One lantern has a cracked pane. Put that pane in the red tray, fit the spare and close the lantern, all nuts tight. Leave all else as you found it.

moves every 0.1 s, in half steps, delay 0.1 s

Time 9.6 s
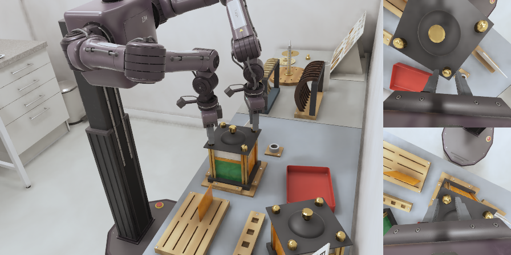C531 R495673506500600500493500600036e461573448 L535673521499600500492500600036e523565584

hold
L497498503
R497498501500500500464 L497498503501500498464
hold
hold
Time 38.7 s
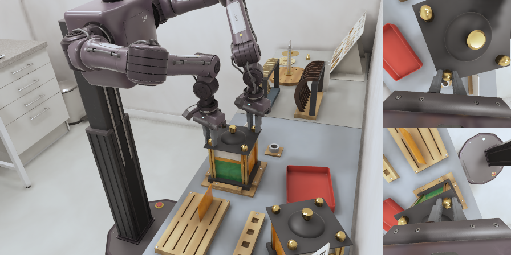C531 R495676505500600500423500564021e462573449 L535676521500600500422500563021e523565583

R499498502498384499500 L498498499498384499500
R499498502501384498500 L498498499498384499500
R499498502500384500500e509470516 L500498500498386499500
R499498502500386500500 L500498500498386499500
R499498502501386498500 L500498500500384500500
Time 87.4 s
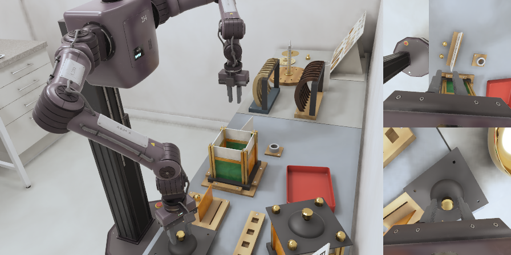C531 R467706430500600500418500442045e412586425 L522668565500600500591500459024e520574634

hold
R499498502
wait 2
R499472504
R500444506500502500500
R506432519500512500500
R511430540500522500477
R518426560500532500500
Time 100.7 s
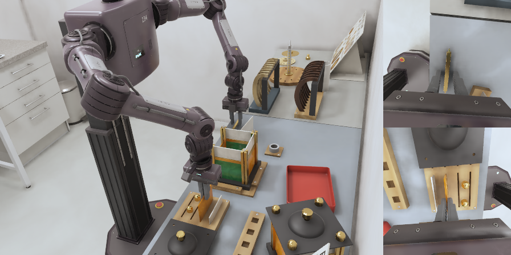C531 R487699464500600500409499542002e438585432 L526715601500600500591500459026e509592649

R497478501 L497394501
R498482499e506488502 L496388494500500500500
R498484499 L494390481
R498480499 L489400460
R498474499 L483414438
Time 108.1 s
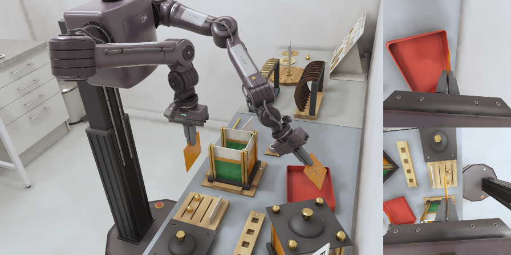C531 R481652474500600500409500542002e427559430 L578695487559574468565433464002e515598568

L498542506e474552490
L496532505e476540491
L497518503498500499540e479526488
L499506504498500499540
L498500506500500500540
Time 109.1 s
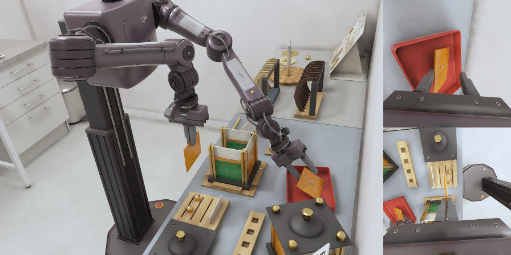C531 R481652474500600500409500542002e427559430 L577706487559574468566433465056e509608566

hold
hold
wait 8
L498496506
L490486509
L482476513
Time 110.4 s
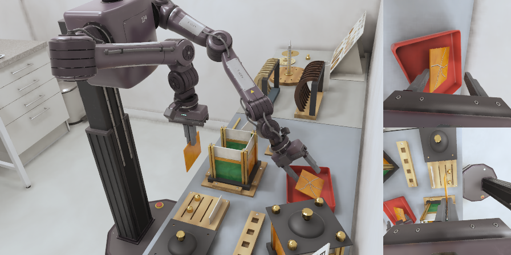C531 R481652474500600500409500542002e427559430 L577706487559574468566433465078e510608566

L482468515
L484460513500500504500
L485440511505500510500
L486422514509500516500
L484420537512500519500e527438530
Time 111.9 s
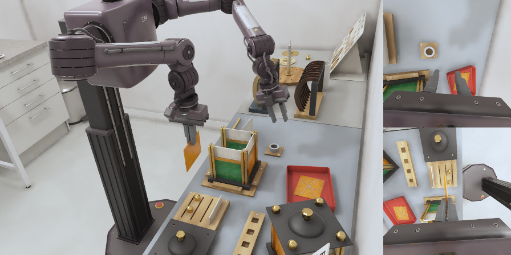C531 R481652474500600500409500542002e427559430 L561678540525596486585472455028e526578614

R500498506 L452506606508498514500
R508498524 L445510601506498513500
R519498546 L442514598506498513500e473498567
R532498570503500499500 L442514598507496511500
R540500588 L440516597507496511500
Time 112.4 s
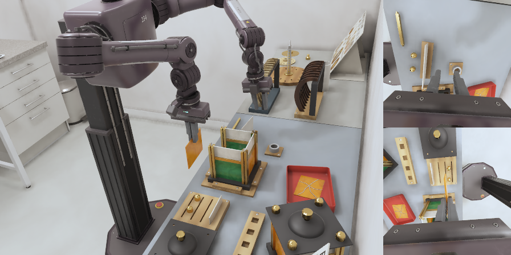C531 R483652479500600500409500542002e432558432 L547680568512599493588486455028e519577636

R541500595503500499500 L438516596505498510500
R543498595 L439518595505498508500
R541498595503500497500e576496560 L442532587505496508500
R538500591 L448552575505496508500
R535500577503500497500 L464576551504498506500
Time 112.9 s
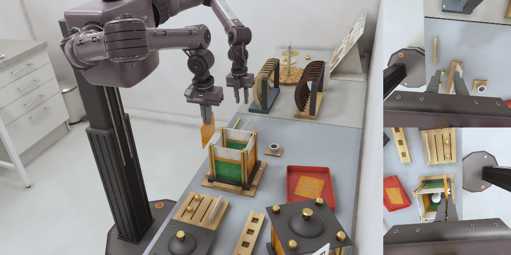C531 R494652502500600502409499542002e455557446 L532685592504600497590495457028e505580655

R527504559 L481590527
R517514534 L493578508e516534480
R506520513 L496554499500500500500e513530482
R497512503 L496528499e509516488
R494502500 Le501508498
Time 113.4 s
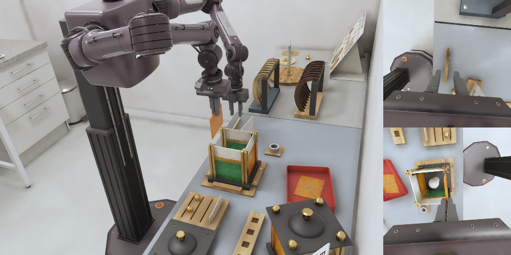C531 R502656519502600504409500542002e466560457 L526707602500600500591500458028e506587654

hold
R498498499
L498498499
hold
R497500497 L497498497
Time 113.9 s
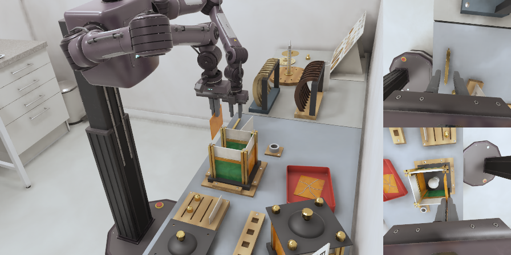C531 R502656520502600504409500542002e466560457 L526708602500600500591500459028e506588654

R496500494 L498498495
hold
hold
hold
R496502499
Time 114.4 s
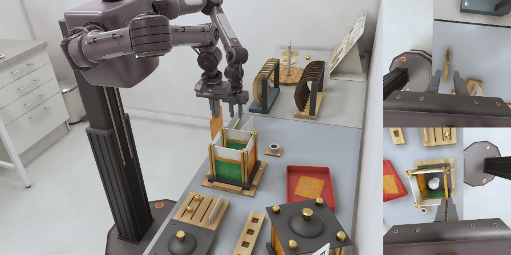C531 R502656519502600504409500542002e465560457 L526708601500600500591500459028e506588654

R494508498502500501500
R496510500
R498510499501500498500
R496510499
R496508499
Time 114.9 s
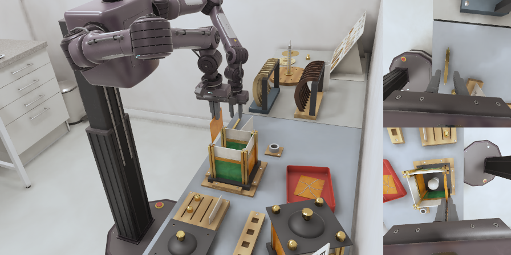C531 R502659519502600504409500542002e466562456 L526708601500600500591500459028e506588654

R496506499
R496504499
R497502497
R495502496
R495506496
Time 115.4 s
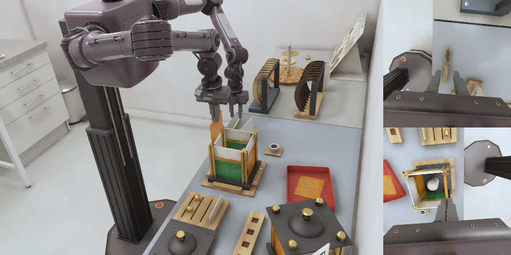C531 R501661519502600504409500542002e466563456 L526708601500600500591500459028e506588654

R496508499
hold
hold
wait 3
R496498500
hold
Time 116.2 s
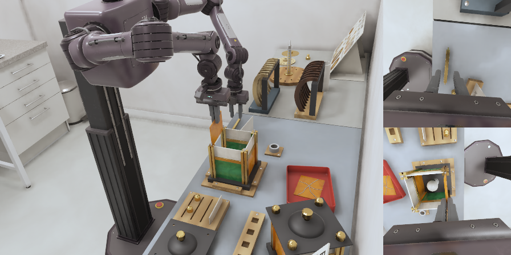C531 R501662518502600504409500542002e466564456 L526708601500600500591500459028e506588654

R496498499
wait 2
R499506504495500502500 L496522500
R500516506492500504500 L497546501500502500500
R500532504495500502500e519510524 L497550501
R498548499 L498540499500500500500
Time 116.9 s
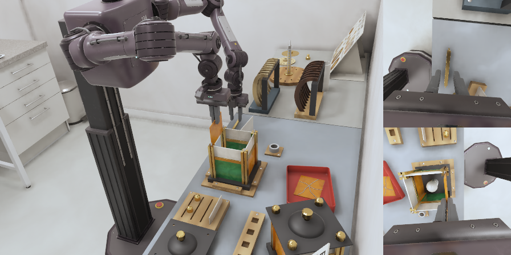C531 R501664519501600501409500542002e468565459 L526714602500600500591500458028e507591651

R497562497 L498522499
R494572498500500500500 L498504499500500500472
R496574499
R498572499
R498566499e511540517
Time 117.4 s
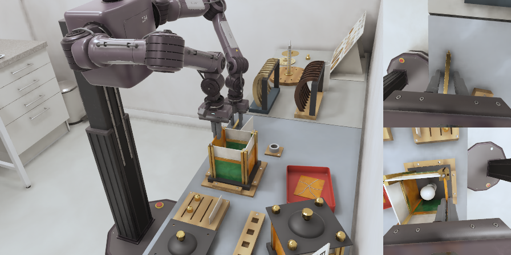C531 R501682519500600500409500542002e472575463 L526719602500600500591500458028e509593649

R497558501e510532519
R498540499
R496522499501500498520
R496508499
hold
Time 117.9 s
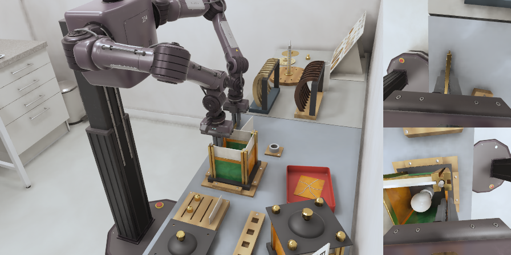C531 R501696520500600500409500542002e473583466 L526719602500600500591500458008e509593649

hold
hold
hold
hold
hold
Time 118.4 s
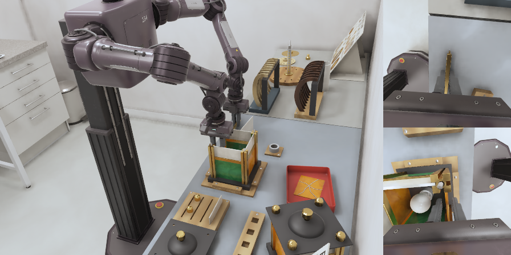C531 R501696519500600500409500542022e473583466 L526719602500600500591500458008e509593649

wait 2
R498494499
R498472499
R496444499
R498416499
R497400497e487438482
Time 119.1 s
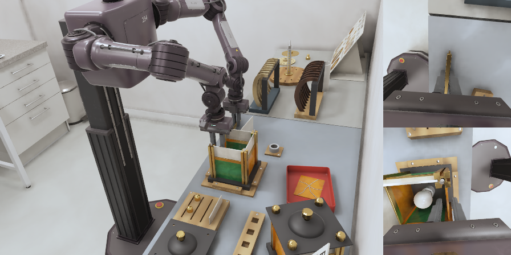C531 R501692519501600500409500542022e473579464 L526719602500600500591500458008e509593649

R495404485e482438480
R492422469
R488454440
R486484412
R484500396
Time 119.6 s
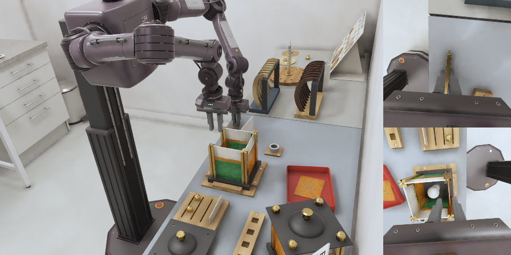C531 R500668512501600500409501542022e465565455 L526719602500600500591500458008e509593649

R482504389e441492446
R482504389e439490452
R483504391
R482512393
R484524396
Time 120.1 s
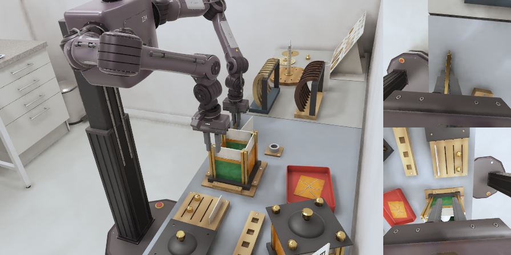C531 R497669482500600501409500542022e447563438 L526719602500600500591500458008e509593649

R486550412497500501500
R487576431e490550488
R493596461e499576491
R497606486
R499600497e519572511
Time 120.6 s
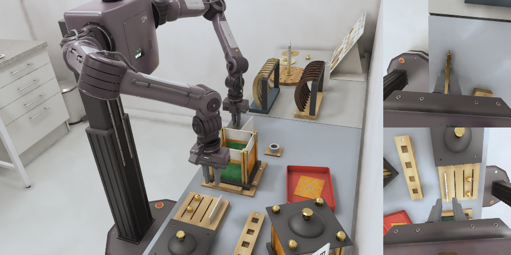C531 R494683461499600500409499542022e439575432 L526719602500600500591500458008e509593649

R499588502e515566512
R497564503
R497540503
R501528503
R497528501500500500478
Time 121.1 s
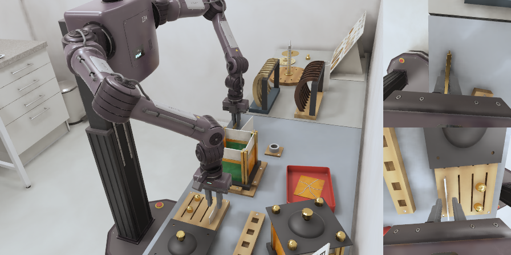C531 R494706460499600500409500542022e443589435 L526719602500600500591500458008e509593649

R500516500
R497504501
hold
hold
hold
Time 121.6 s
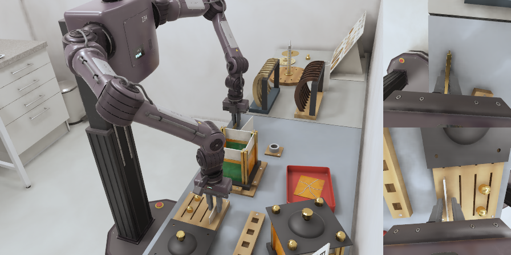C531 R494711460499600500409500542012e444592436 L526719602500600500591500458008e509593649

hold
hold
R496486499 L498472499
R496474499 L498442499
R497472501 L497414501
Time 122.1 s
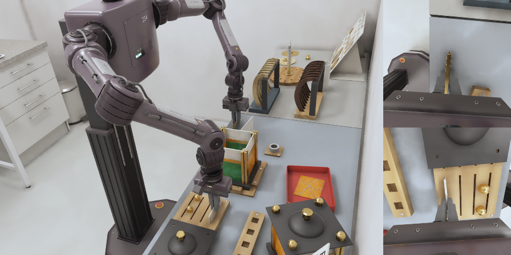C531 R494709460499600500409500542002e443591435 L526715601500600500591500458008e508592650

R497476501 L495398502e476456536
R498470499 L498390499
R500460500 L499390497
R500446500 L494392487
R497432501e488466491 L490398471
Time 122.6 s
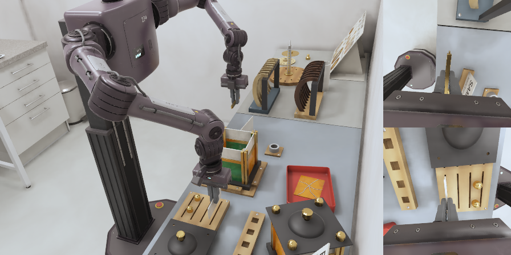C531 R494700460500600500409500542002e441587433 L525687601500600499591500458008e500582660

R496424500e483458489 L480416445
R492422504e483462489 L473436419
R486424510 L470464403499500502500
R478426518 L467484396
R470434529 L463496394497500501500
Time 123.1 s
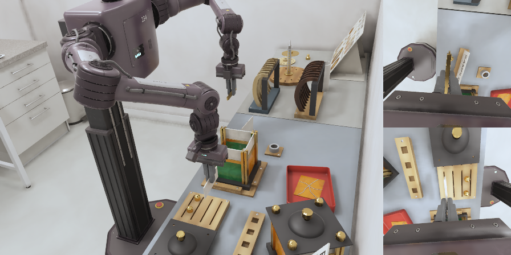C531 R492681462500600500409500542002e435577430 L521670584500600499591500458008e507578653

R461440536 L465498395
R457448540e482476496 L465498395e555474388
R461456536e488478498 L465498395497500501500e542472381
R470468529e494486500 L467498396e532494386
R480478520e497484501 L465500395497500501500e523504389
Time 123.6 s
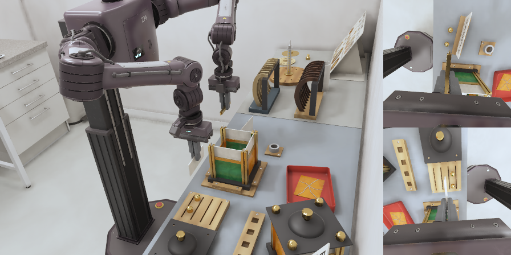C531 R482664471500600500409500542002e429570428 L511669551499600498591500458008e524575624

R489488511e501488503 L467498396e511488385
Re502496501 L467498400497500501500e501486389
L472498410e494496408
L476502427
L485512456
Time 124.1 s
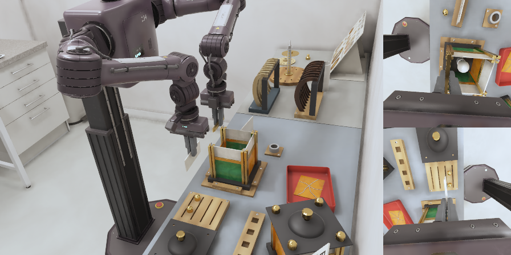C531 R480662473500600500409500542002e428568429 L503669523498600497591501458008e526574593

L491522484
L498514499
L499504502498500499500
hold
hold
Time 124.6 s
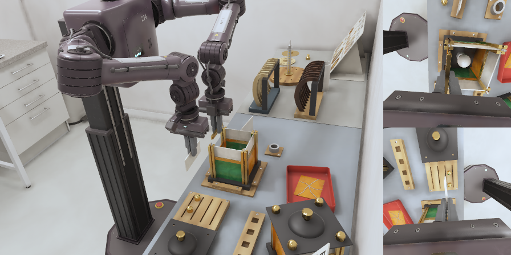C531 R480662473500600500409500542002e429568429 L502673519498600496591500458008e525576586

hold
L499498504
R500498506
hold
hold
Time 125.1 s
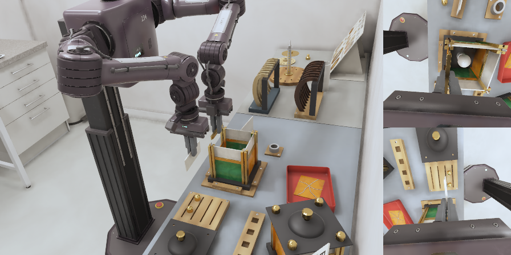C531 R480662473500600500409500542002e429568429 L502673519498600496591500458008e525576586

hold
hold
L499504502
L499508504
L499510504
L499510504
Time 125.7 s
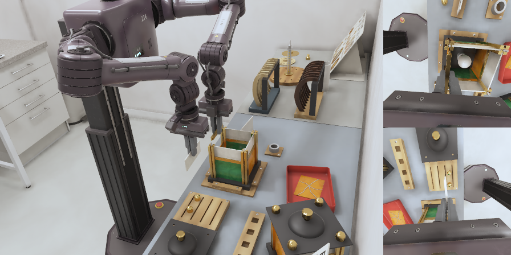C531 R480662473500600500409500542002e429568429 L502674519498600496591500458008e525577586

L499508502
L499506502
L499506504
L499506504
L500504504
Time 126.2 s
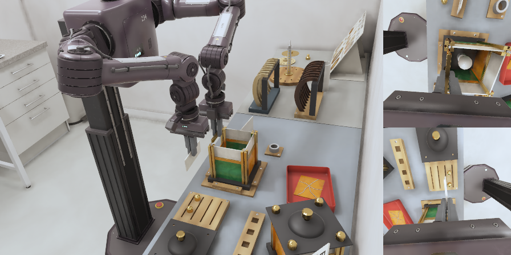C531 R480662473500600500409500542002e429568429 L502676519498600496591500458008e525578586

L500504506
L500506506
L499506504
hold
L499500502
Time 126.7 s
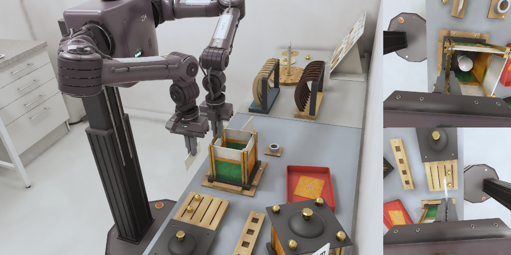C531 R480662474500600500409500542002e429568429 L502678520498600496591500458008e525580586

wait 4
L498498506
L500498506
hold
hold
L499506504503500497500
